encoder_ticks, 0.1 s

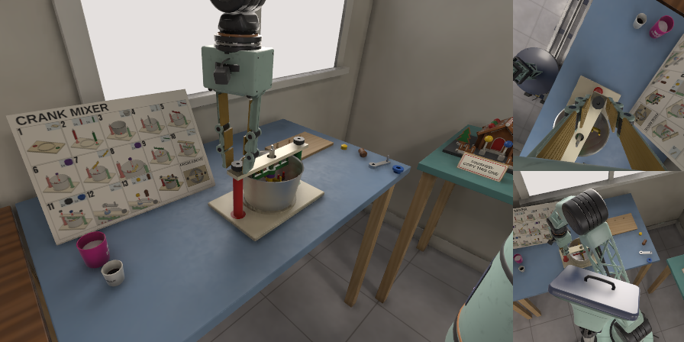R joints -38 32 120 0 28 -90, 532 398 177, 0 1 -100, 79 62 1, 41. Torso joints 150. Base. Camera -10 607 488, 78 -37 -51, -41 -91 3
1612,2407,3417,2054,2365,1020,41,150,0,0,2048

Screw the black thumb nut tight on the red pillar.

1613,2405,3421,2056,2358,791,41,150,0,0,2048
